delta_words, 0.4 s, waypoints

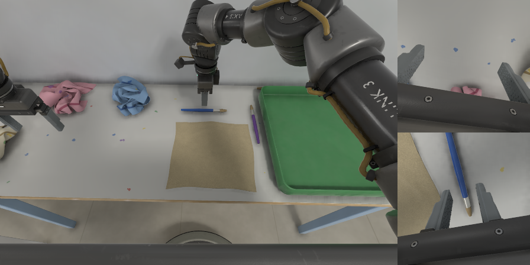R 21 500 504, 0 100 0, 2 0 100, 36. L -450 430 323, 0 100 0, -100 0 0, 110. Base. Head 0 55. Camera 567, 0 82 57, 100 0 0

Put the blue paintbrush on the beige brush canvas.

R left 1 down 45 near 7 tipaway 0 L right 0 B500500500
